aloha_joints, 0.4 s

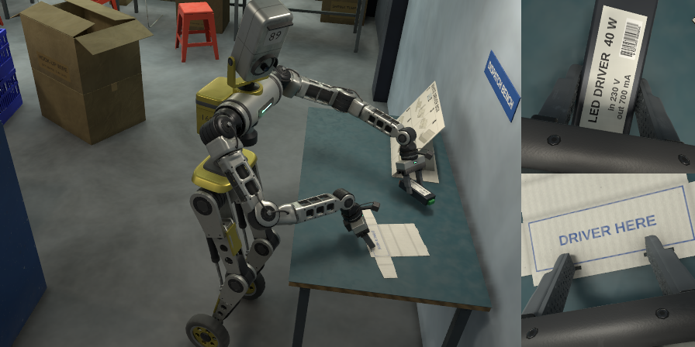R joints 45 19 -63 81 -147 59 25, 547 -22 16, 48 29 -83, 52 -86 0, 70. L joints 63 39 -69 57 79 -55 -17, 633 285 61, 40 -23 -89, -50 -86 0, 50. Torso joints 446. Base. Camera 756 -1457 1257, -33 74 -58, 90 44 5
[1.100, 0.673, -1.204, 0.994, 1.370, -0.957, -0.302, 0.45, 0.778, 0.323, -1.107, 1.415, -2.562, 1.027, 0.432, 0.64, 0.446, 0.000, 0.000, 0.000]

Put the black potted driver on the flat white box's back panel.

[1.059, 0.825, -1.235, 1.291, 1.439, -0.970, -0.398, 0.36, 0.702, 0.336, -1.111, 1.583, -2.700, 1.195, 0.662, 0.64, 0.446, 0.000, 0.000, 0.000]
